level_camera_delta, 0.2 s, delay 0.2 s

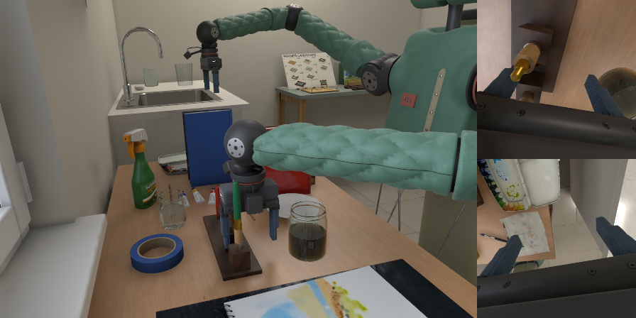R -115 172 1394, 0 100 0, -38 0 93, 110. L 9 390 630, 0 100 0, 97 0 24, 90. Base. Camera 439, -1 32 95, 100 4 0

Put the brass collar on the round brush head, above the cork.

R500500500500500500500 L499503500500500500500 B500500500
